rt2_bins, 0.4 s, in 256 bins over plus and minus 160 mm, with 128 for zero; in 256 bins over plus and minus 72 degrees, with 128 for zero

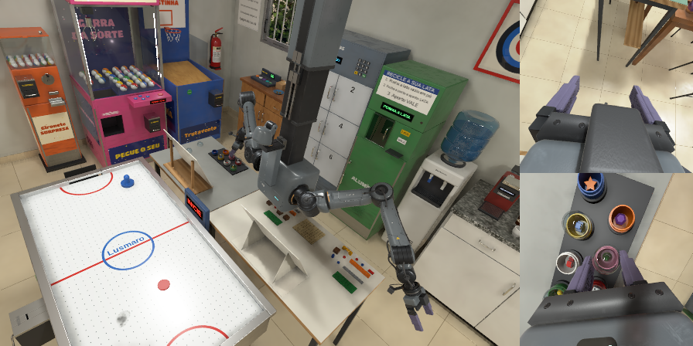R -73 -660 69, 20 -28 -94, -81 -59 1, 48. L -50 893 212, -10 70 -71, 99 14 0, 94. Base. Camera 968 933 1322, -52 -61 -60, -82 56 13

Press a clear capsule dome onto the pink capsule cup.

0 128 128 127 128 128 128 153 128 128 128 128 128 128 0 128 128 128
